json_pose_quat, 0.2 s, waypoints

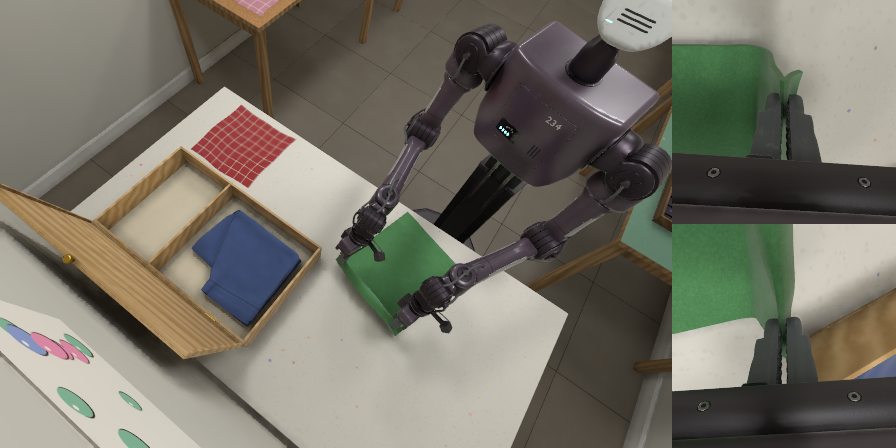R 549 -121 91, 36 -1 -93, 93 -3 36, 4. L 556 133 92, 36 -2 -93, 93 -3 36, 4. Base. Camera 899 105 1208, -33 -27 -90, -76 65 9
{"right": {"position": [0.549, -0.121, 0.091], "rotation": [0.133, 0.705, 0.685, 0.127], "gripper": 0.004}, "left": {"position": [0.556, 0.133, 0.092], "rotation": [0.132, 0.706, 0.685, 0.125], "gripper": 0.004}, "base": [0.000, 0.000, 0.000]}

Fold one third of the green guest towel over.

{"right": {"position": [0.525, -0.120, 0.093], "rotation": [0.153, 0.701, 0.680, 0.149], "gripper": 0.002}, "left": {"position": [0.532, 0.134, 0.094], "rotation": [0.153, 0.702, 0.680, 0.148], "gripper": 0.002}}
